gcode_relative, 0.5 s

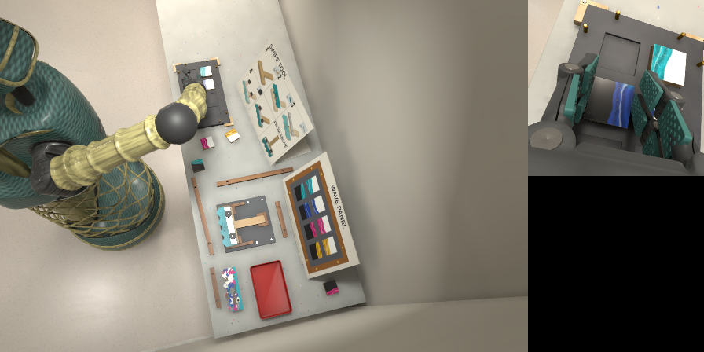R 582 204 49, 1 67 -74, 100 -2 -1, 49. Base. Camera 552 -790 1601, 14 30 -94, 97 -24 7

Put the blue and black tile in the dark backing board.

G91 G1 X0.4 Y0.0 Z-3.6 A0.0 B0.0 C0.0 S58.9
